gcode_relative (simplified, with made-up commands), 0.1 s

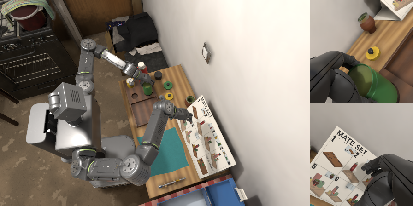R 568 -14 315, 0 0 -100, 100 0 0, 81, tips 13 -10 103, 18 89 104, 3 90 105, -11 90 102, -24 88 86. L 415 333 119, 0 0 -100, -99 11 0, 55, tips 13 -6 105, 20 -74 105, 5 -74 105, -8 -35 47, -18 -35 43. Base. Camera 417 -397 1300, 3 44 -90, 99 -14 -4

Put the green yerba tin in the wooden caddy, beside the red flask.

T2 G91 G1 X0.8 Y0.7 Z-5.4 A-0.1 B-0.4 C0.0 S40.6
